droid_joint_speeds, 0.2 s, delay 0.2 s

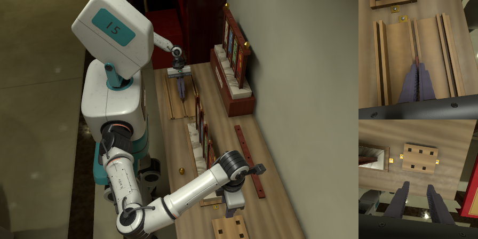R joints 128 75 -107 96 -78 109 18, 402 -450 1096, 0 0 -100, 6 -100 0, 40. L joints 91 92 -123 107 -71 54 -85, 316 380 801, 3 -43 -90, -100 -6 0, 5. Torso joints 375. Base. Camera 261 -856 2029, 1 65 -76, 99 -9 -6

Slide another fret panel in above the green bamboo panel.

[0.00, 0.00, 0.00, 0.00, 0.00, 0.00, 0.00, 0.69, 0.19, 0.26, 0.45, 0.32, -0.08, 0.58, 0.34, 1.00, 0.000, 0.000, 0.000, 0.00]
